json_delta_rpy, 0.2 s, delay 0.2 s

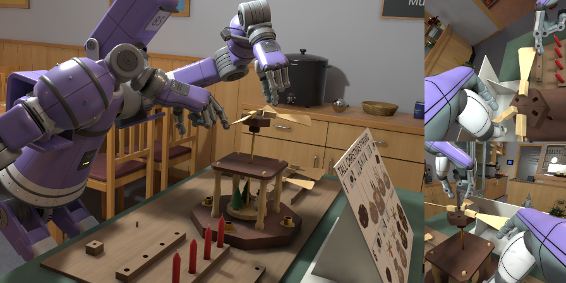R 487 -130 277, 8 55 -83, 96 20 22, 59, tips 15 -4 124, 15 97 125, 6 43 75, -10 41 66. L 582 33 333, 17 13 -98, -63 77 -1, 13, tips 15 -27 125, 15 -67 126, 7 -43 74, -10 -40 66. Base. Camera 913 -962 485, -42 87 -25, 89 45 6

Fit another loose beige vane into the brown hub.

{"right": {"grip": 0.62}, "left": {"position": {"x": 1.5, "y": 45.7, "z": -1.2}, "rotation": {"roll": -1.7, "pitch": -1.1, "yaw": 9.9}, "grip": 0.13}}
